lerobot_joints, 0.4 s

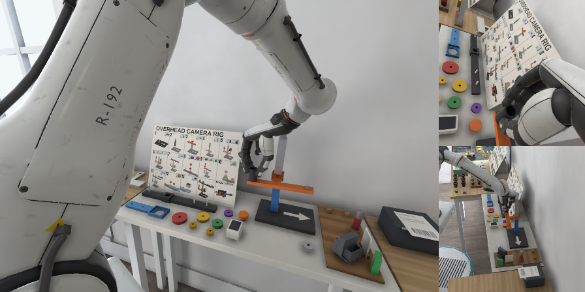R joints 7 22 96 22 79 -126, 608 86 201, -2 5 -100, 21 98 5, 17, tips 22 48 175, 35 88 178, 8 85 177, -14 61 80, -31 59 72. Torso joints 472. Camera 74 -211 481, 72 62 -31, 65 -76 1
{"j1.pos": 6.5, "j2.pos": 22.1, "j3.pos": 96.2, "j4.pos": 21.8, "j5.pos": 78.8, "j6.pos": -126.4, "grip.pos": 13, "thumb_x.pos": 22.3, "thumb_y.pos": 47.8, "thumb_z.pos": 175.3, "index_x.pos": 34.9, "index_y.pos": 87.7, "index_z.pos": 177.5, "middle_x.pos": 8.3, "middle_y.pos": 85.2, "middle_z.pos": 176.9, "ring_x.pos": -14.1, "ring_y.pos": 60.6, "ring_z.pos": 79.5, "little_x.pos": -30.9, "little_y.pos": 59.2, "little_z.pos": 72.4, "t1.pos": 471.7}

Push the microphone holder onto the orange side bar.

{"j1.pos": 6.6, "j2.pos": 21.8, "j3.pos": 95.8, "j4.pos": 21.3, "j5.pos": 79.5, "j6.pos": -126.2, "grip.pos": 17, "thumb_x.pos": 22.5, "thumb_y.pos": 44.1, "thumb_z.pos": 175.6, "index_x.pos": 35.1, "index_y.pos": 91.4, "index_z.pos": 177.7, "middle_x.pos": 8.4, "middle_y.pos": 88.7, "middle_z.pos": 177.1, "ring_x.pos": -14.3, "ring_y.pos": 60.5, "ring_z.pos": 79.5, "little_x.pos": -30.3, "little_y.pos": 59.1, "little_z.pos": 72.5, "t1.pos": 471.9}
